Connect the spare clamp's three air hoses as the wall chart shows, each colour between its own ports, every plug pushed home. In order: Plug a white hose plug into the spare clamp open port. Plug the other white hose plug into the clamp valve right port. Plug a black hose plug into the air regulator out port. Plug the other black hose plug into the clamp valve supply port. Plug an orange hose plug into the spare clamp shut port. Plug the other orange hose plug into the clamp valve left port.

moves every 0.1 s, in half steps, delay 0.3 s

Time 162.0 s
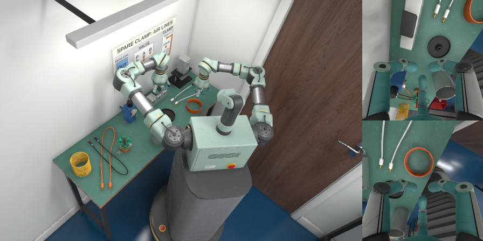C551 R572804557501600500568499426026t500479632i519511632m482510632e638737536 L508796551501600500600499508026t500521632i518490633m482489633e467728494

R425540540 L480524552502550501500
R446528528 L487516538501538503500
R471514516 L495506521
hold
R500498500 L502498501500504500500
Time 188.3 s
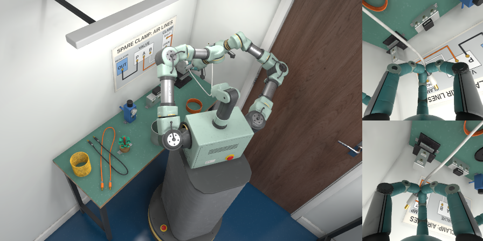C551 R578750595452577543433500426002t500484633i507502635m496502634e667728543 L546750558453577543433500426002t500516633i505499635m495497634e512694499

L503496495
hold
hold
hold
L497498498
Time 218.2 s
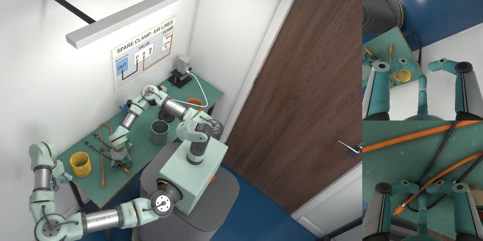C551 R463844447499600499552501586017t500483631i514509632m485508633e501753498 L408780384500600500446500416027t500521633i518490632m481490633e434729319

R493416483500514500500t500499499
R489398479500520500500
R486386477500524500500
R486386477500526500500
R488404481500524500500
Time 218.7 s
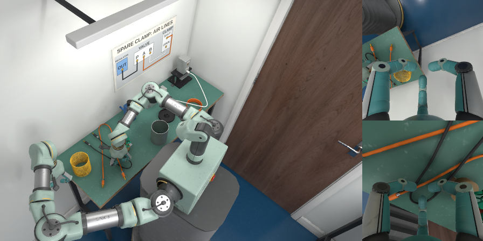C551 R463836446499600500555501583027t500478633i518511632m482510632e501748498 L408781385500600500446500416027t500521633i518490632m481490633e434729319

R492426486500518500500
R496456491
hold
hold
hold
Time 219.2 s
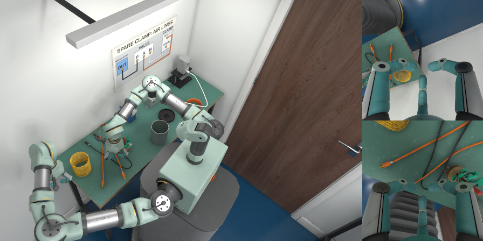C551 R459815442499600500568501573026t500478633i518511632m482511632e501734495 L408780384500600500446500416027t500521633i518490632m481490633e434729319

hold
R506498500500502500500 L511500500500508500500
R509500496500506500500 L518504501500516500500
R515504489500510500500 L532510500500532500500
R519508484500514500500 L546516501500546500500
R524510479500516500500 L556522501500560500500
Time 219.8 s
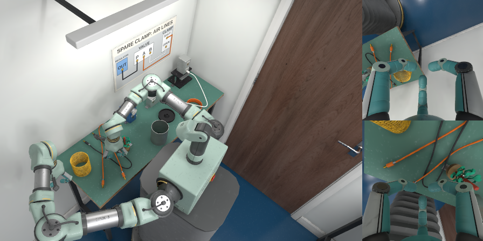C551 R459812441499600500570501572026t500478633i518511632m482511632e501733495 L409781384500600500445500416027t500521633i518490632m481490633e434729319

R527510476500518500500 L565524500500570500500
R529510475500520500500 L569526500500574500500
R531512475500520500500 L569526500500574500500
R529512475500520500500 L569528500500574500500e502502495
R529512475500520500500 L569528500500574500500
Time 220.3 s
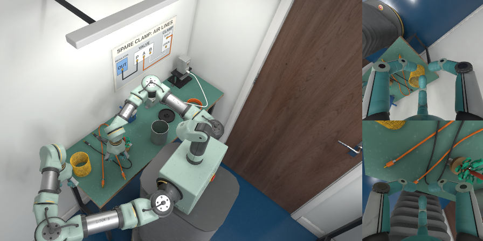C551 R462814438500600500576500564026t500478633i518511632m482511632e500734494 L417785385500600500421500439027t500521633i518490632m481490633e434731316

R527510476500520500500 L567526501500572500500
R528510478499518498500 L561524501499566498500
R521506483500514500500 L550518501499552498500
R516504487500510500500 L537512500499538498500
L523506499500522500500
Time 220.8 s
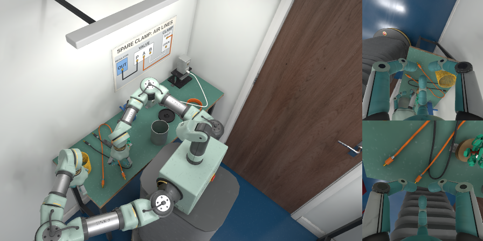C551 R468817433500600500585500552026t500478633i518511632m482511632e499737492 L431791385499600500401499489027t500521633i518490632m481490633e435732315

hold
hold
hold
L503496501
hold
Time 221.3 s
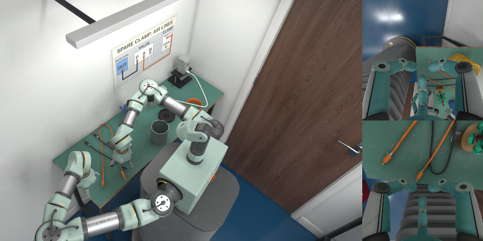C551 R471818430500600500589500546026t500478633i518511632m482511632e498739491 L438794385500600500401500516027t500521633i518490632m481490633e435733315

hold
hold
L503496503
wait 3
R503512503500498500500
R502530506500494500500
R500558511498488501500
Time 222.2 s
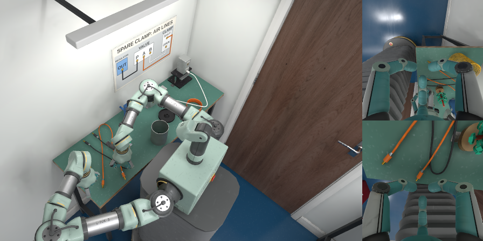C551 R471818430500600500589500546026t500478633i518511632m482511632e498739491 L438794385500600500401500516027t500521633i518490632m481490633e435732315

R498580516498484501500
R498594516498482501500
R497594514500484500500
R497578508501488502500
R494556500501492502500
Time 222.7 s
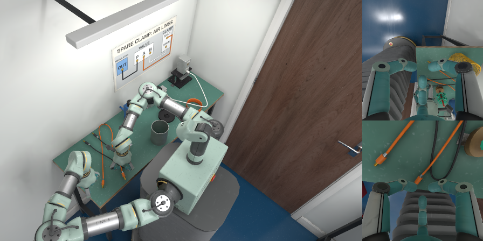C551 R470829432500600500585500552026t500478633i518511632m482511632e498744492 L438794385500600500401500516027t500521633i518490632m481490633e435732315

R491532495
R487516490
R487508488
R487508488
R487508490
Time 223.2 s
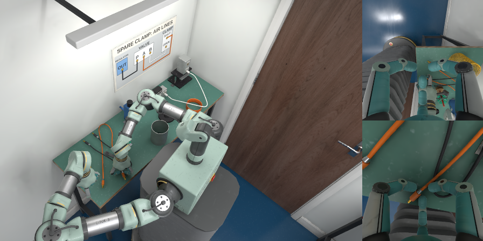C551 R468842432500600500581500558026t500478633i518511632m482511632e497755491 L438794385500600500401500516027t500521633i518490632m481490633e435732315

R491506493i501500501
R494504496
R497504497i501498502
R498504496i502497503
hold
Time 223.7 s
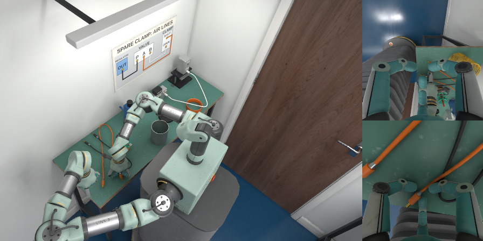C551 R465844430500600500581500558026t500478633i517512631m482511632e495756488 L438794385500600500401500516027t500521633i518490632m481490633e435732315

Ri503496503
Ri503495504
hold
Ri504494504
hold
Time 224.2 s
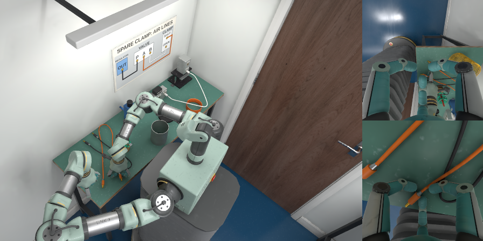C551 R465844430500600500582500558026t500478633i517513631m482511632e495756487 L438794385500600500401500516027t500521633i518490632m481490633e435732315

R501502497i504494504
R499500498t500505500i503497502m504498500
Ri502498501
R499502498t500505500m504498500
Rt500504500m504497500
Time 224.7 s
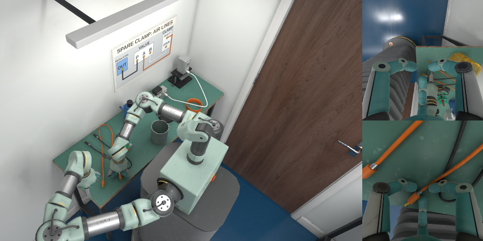C551 R465844430500600500582500558026t500479633i517512632m482510632e495756487 L438794385500600500401500516027t500521633i518490632m481490633e435732315

Rt500504500m504497500
Rt500504500i502499501m504497500
Rt500501500m504498500
Rt500498500m505497500
Rt500498500m505497500
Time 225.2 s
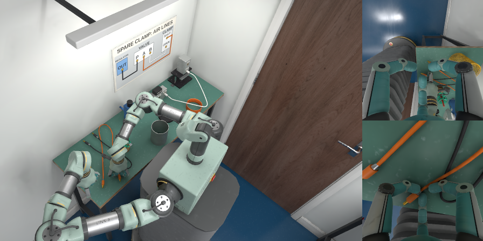C551 R465844430500600500581500558016t500486633i517512632m488507633e495756487 L438794385500600500401500516027t500521633i518490632m481490633e435732315

Rm502498500
Rt500504498i498497499m503498497
Rt500507496i494494497m507496493
Rt500509495i491493495m509494491
hold
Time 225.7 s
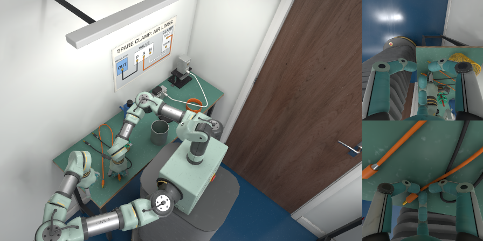C551 R465844430500600500581500558014t500485633i518512631m493505633e495756487 L438794385500600500401500516027t500521633i518490632m481490633e435732315

Rt500507496i493496496m507493494
Rt500506497i498498500m504494497
R504496500t500504498i501501501m502495499
R504492500t500504498i501501501
R501488502500502500500t500505498i500500501m503495498 L505498502
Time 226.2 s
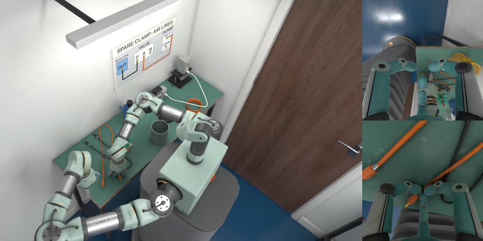C551 R465844430500600500581500558004t500489631i511506628m498505629e495756487 L438794385500600500401500516027t500521633i518490632m481490633e435732315

R497480503497504499500i500500501m502495498 L509498505500502500500
R485476506495508498500 L521502513500506500500
R471474509492512497500m502495498 L537506526500514500500
R457478516489518494500 L561514544500522500500
R445482525486520493500 L583520561502532499500
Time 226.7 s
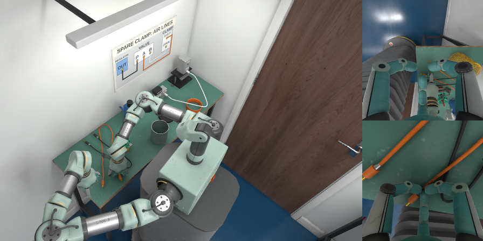C551 R464842430500600499582500557005t500489633i512507630m497505631e495756487 L439794385500600500401500517027t500521633i518490632m481490633e434732315

R440486533484520492500 L599524574502538499500
R440490539481514490500 L609526581502542499500
R448492541481506490500 L608528585500540500500e476506648
R459496538484500492500 L603532588500538500500e486510655
R473496530487498495500 L592536594500532500500
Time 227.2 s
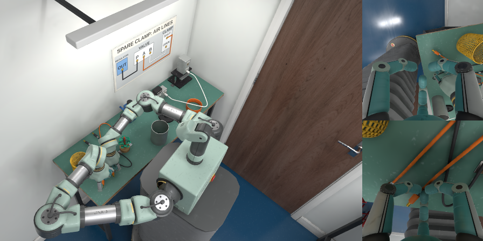C551 R454839434505599490589500546005t500489633i512507630m497505631e496756489 L453798396500600500407500536027t500521633i518490632m481490633e430733328

R484496519 L578544602502524499500
R493496509 L566548609502518499500
L555554614502514499500
L547552610502512499500
R503498501 L542548602502508499500
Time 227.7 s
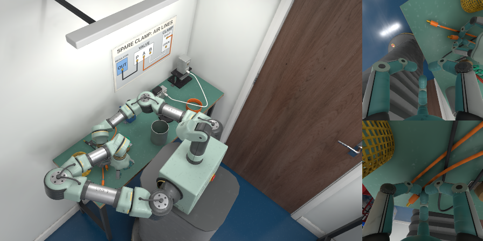C551 R447838440510598480589500546005t500489633i512507630m497505631e496759490 L470805414500600500417500556027t500521633i518490632m481490633e427735362

L533538581502506499500
L523528557
L514514533501502502500
L508506514501502502500
L504500505
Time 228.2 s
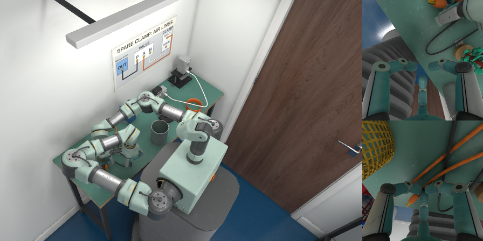C551 R446838440510597480589500546005t500489633i512507630m497505631e496759489 L480817438501600500422500563027t500521633i518490632m481490633e432744387

hold
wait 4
L501498497
hold
hold
hold
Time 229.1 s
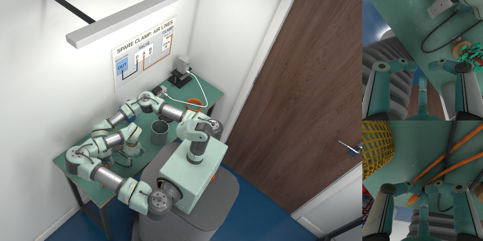C551 R446838440510597480589500546005t500489633i512507630m497505631e496759489 L481818441500600500423500564027t500521633i518490632m481490633e434745391

R502498499 L501512497
R500498500 L500530496
L498558494
R497498499 L495582493
R496496500 L495596493
R496496500 L495598493
